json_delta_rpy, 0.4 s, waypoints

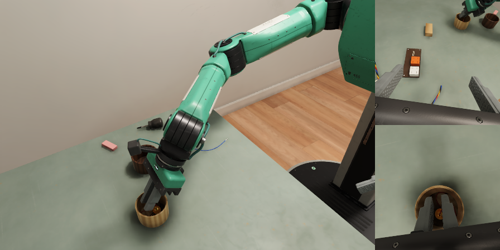R 872 -125 59, 53 -5 -84, -11 -99 0, 14. L 607 231 202, 63 -51 -59, -63 -77 -1, 110. Camera 995 279 618, -41 -66 -63, -83 56 -5

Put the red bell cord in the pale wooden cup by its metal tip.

{"right": {"position": {"x": -20.0, "y": 2.6, "z": 49.1}, "rotation": {"roll": -0.1, "pitch": 0.1, "yaw": -0.1}, "grip": 0.29}, "left": {"position": {"x": -0.1, "y": -0.2, "z": 0.2}, "rotation": {"roll": 0.1, "pitch": -0.1, "yaw": 0.0}}}
